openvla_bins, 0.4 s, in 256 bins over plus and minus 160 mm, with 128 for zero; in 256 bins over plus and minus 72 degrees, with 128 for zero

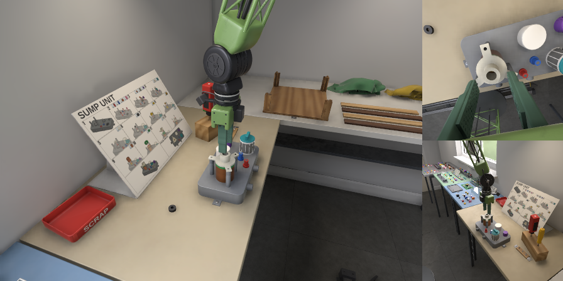R 41 17 711, 1 84 54, 34 -51 79, 45. Camera 546, -2 -85 -53

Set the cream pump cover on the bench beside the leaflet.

128 132 128 128 128 128 110
